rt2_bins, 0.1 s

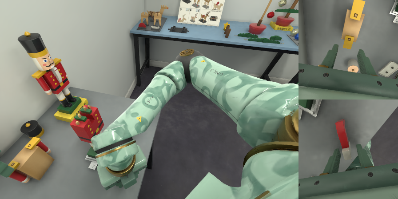R 322 -77 32, -2 1 -100, -16 -99 0, 40. L 503 162 140, -1 1 -100, -80 -61 0, 47. Base. Camera 185 -50 499, 54 -43 -72, -62 -78 0

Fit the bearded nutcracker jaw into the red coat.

0 128 128 128 128 128 128 255 128 128 128 128 128 128 146 128 128 128
